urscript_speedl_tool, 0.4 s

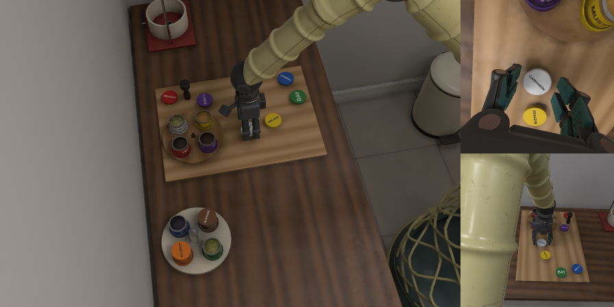R -10 1295 839, 0 100 0, -17 0 99, 64. Base. Camera 1341, -4 87 50, 100 5 0

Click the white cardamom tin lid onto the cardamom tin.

speedl(in_tool([-0.001, -0.001, 0.023, 0.00, 0.00, 0.00]), a=5)
rq_move(110)
set_base([0.000, 0.000, 0.000])
